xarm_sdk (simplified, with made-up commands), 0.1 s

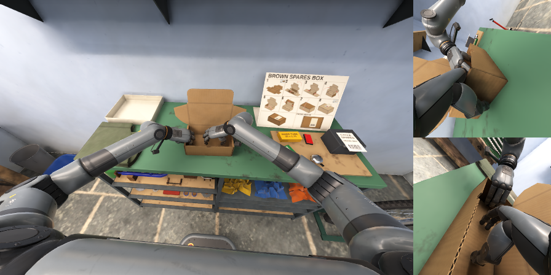R 584 -6 19, 19 1 -98, 10 99 3, 64, tips 15 7 123, 27 89 125, 6 86 124, -16 86 121. L 577 137 23, 45 -13 -88, -3 99 -16, 5, tips 17 -33 123, 24 -54 124, 6 -56 125, -13 -57 122. Base. Head 4 50. Camera 122 5 608, 64 5 -76, 7 -100 0
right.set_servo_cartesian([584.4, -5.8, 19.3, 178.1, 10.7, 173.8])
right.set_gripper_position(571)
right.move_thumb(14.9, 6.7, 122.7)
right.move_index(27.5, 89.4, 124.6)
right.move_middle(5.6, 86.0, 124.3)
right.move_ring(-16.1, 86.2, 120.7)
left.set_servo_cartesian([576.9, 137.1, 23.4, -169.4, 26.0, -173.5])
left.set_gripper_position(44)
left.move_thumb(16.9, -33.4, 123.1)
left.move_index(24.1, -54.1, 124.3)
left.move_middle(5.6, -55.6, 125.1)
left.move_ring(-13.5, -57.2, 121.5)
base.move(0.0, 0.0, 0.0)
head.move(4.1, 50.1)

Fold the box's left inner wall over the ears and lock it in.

right.set_servo_cartesian([584.2, -9.6, -0.9, 179.2, 10.1, 173.9])
right.set_gripper_position(551)
right.move_thumb(16.7, 9.1, 123.1)
right.move_index(27.5, 87.4, 124.4)
right.move_middle(5.6, 86.2, 124.3)
right.move_ring(-16.1, 86.3, 120.7)
left.set_servo_cartesian([580.7, 139.1, 23.4, -165.9, 33.8, -169.8])
left.set_gripper_position(0)
left.move_thumb(17.9, -42.7, 120.0)
left.move_index(24.1, -49.1, 122.3)
left.move_middle(5.6, -50.6, 122.1)
left.move_ring(-13.3, -52.4, 119.5)
